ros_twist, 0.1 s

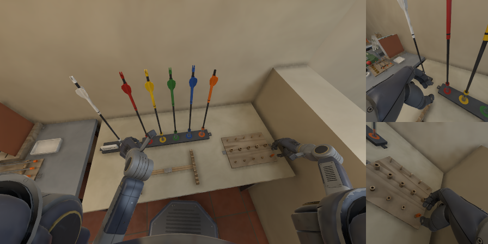R 440 -506 81, -1 0 -100, 98 19 -1, 24, tips 15 28 125, 24 67 126, 6 66 126, -10 40 66, -22 39 60. L 386 212 217, 45 -10 -89, -42 -90 -12, 22, tips 16 -28 125, 24 -66 125, 7 -65 126, -10 -40 66, -21 -39 60. Base. Camera 105 1 790, 59 2 -81, 4 -100 0

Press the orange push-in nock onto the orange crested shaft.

right_twist: {linear: {x: 0.000, y: 0.000, z: 0.000}, angular: {x: 0.00, y: 0.00, z: 0.00}}
right_gripper: {position: 0.024}
right_thumb: {thumb_x: 0.000, thumb_y: 0.000, thumb_z: 0.000}
right_index: {index_x: 0.000, index_y: 0.000, index_z: 0.000}
right_middle: {middle_x: 0.000, middle_y: 0.000, middle_z: 0.000}
right_ring: {ring_x: 0.000, ring_y: 0.000, ring_z: 0.000}
right_little: {little_x: 0.000, little_y: 0.000, little_z: 0.000}
left_twist: {linear: {x: 0.000, y: 0.000, z: 0.000}, angular: {x: 0.00, y: 0.00, z: 0.00}}
left_gripper: {position: 0.023}
left_thumb: {thumb_x: 0.000, thumb_y: 0.000, thumb_z: 0.000}
left_index: {index_x: 0.000, index_y: 0.000, index_z: 0.000}
left_middle: {middle_x: 0.000, middle_y: 0.000, middle_z: 0.000}
left_ring: {ring_x: 0.000, ring_y: 0.000, ring_z: 0.000}
left_little: {little_x: 0.000, little_y: 0.000, little_z: 0.000}
cmd_vel: {linear: {x: 0.000, y: 0.000}, angular: {z: 0.00}}
